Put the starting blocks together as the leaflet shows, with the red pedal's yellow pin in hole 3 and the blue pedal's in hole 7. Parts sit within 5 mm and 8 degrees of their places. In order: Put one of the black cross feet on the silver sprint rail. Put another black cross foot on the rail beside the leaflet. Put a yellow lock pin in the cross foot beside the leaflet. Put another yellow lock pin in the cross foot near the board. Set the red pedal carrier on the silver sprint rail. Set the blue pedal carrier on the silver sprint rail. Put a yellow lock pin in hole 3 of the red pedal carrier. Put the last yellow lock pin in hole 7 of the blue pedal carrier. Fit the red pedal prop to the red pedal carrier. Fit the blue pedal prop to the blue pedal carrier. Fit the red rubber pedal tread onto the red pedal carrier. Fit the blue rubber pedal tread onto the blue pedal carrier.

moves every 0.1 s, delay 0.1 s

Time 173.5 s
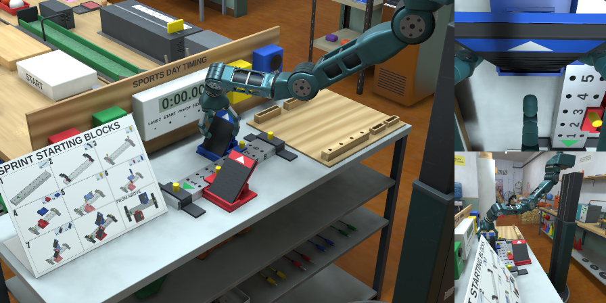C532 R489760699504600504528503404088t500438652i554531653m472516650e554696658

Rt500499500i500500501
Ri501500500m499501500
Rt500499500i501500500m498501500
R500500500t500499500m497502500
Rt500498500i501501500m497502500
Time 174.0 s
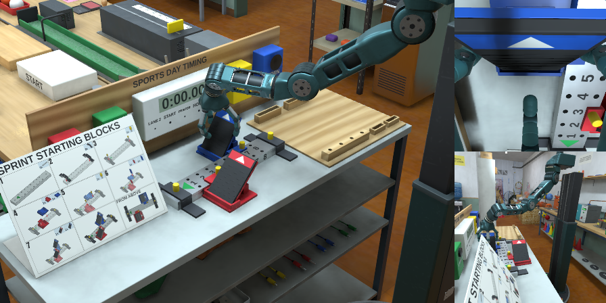C532 R489760699504600504528503404093t500435652i557533653m471517650e554696658

Rt500494500i507504500m487508501
Rt500488500i513507500m477513502
Rt500487500i515508499m470518502
Rt500490501i509505500m473516501
Rt500495500i503502500
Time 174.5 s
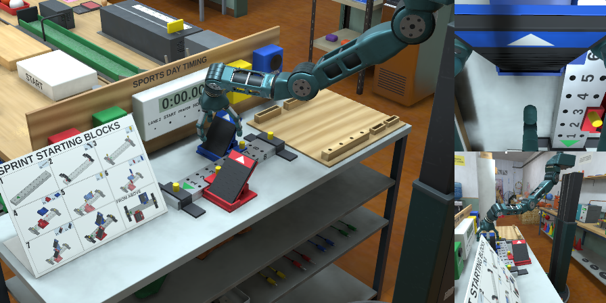C532 R489760699504600504528503404135t500421652i572542652m443533653e554696658

hold
Rt500501499i499499500
Rt500502500i498499500
R502495502t500502500i497498500
R505489504i497498500
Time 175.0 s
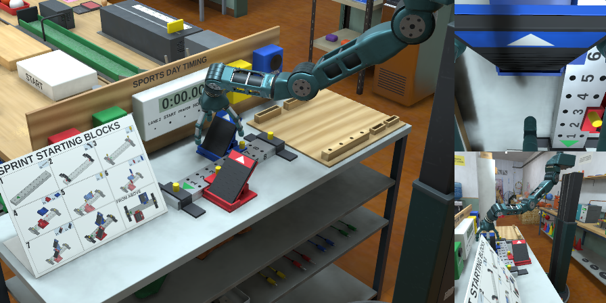C532 R489760699504600504528503404145t500419652i572542653m432539653e554696658

R507480506501500501500
R509472506501500504500
R509467505503500508500t500506500i496498500m504497500
R508467503505500512500t500511500i491495500m509495500
R507466500506500515500t500511500i490494500m509495500
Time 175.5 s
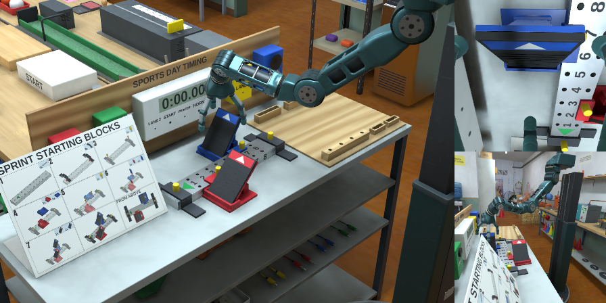C532 R493746702495600508527509404136t500424652i566538653m434538653e562705657

R507463497506500516500t500508500i490494500m509495500
R513465493505499513500t500505500i490494500m509495500
R523472489504499510500t500505500i490494500m509495500
R533485484504500509500t500506500i490494500m509495500
R541495480503500509500t500507500i490494500m509495500
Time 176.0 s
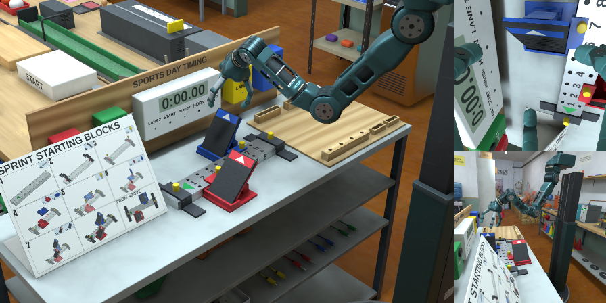C532 R501728699470594518524525406104t500436652i550529653m449530653e576716652

R544500478503500509500t500508500i490494500m510495500
R542500478503500509500t500508500i490494500m510494500
R534500482502499507500t500508500i496497500m509495500
R524500488501499503500t500508500i495497500m505497500
R513500494500500501500t500511500m504498500
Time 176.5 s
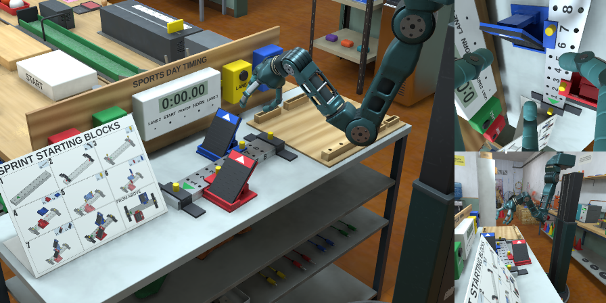C532 R522727688456587522520534408075t500449652i538522653m463522653e599726643

R504500498t500502500i495497499m504498499
Rt500507499i489494497m511493497
Rt500504500i501500500m500500499
Rt500506499i497498499m504498499
Rt500510498i492496498m508496498
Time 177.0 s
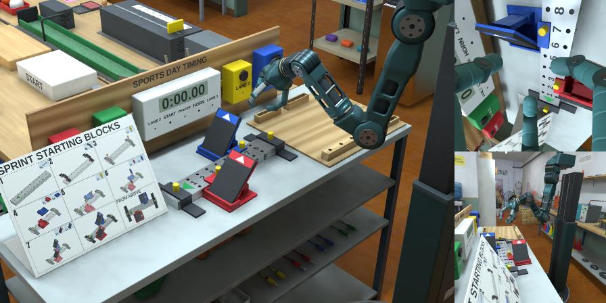C532 R524727687455587522520533408058t500459652i531518652m469518651e600726642

Rt500513497i486492495m514492496
Rt500511497
Rt500506499i494497498
hold
Rm501500500
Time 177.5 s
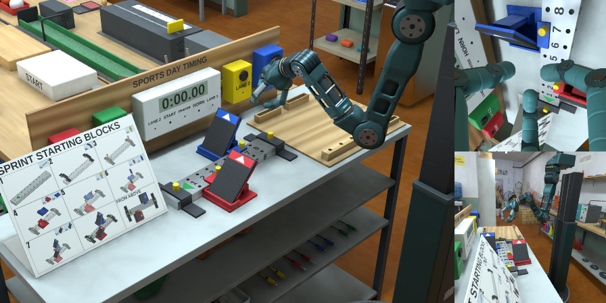C532 R524727687455587522520533408029t500473649i518510647m482510648e600726642

hold
hold
Rm499500500
hold
hold
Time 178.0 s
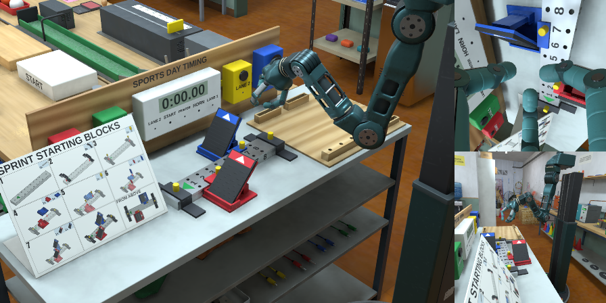C532 R524727687455587522520533408028t500474649i518510647m482510648e600726642

hold
hold
hold
hold
hold
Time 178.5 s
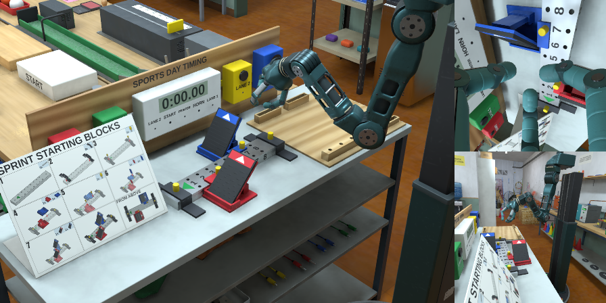C532 R524727687455587522520533408028t500474649i518510647m482510648e600726642

done
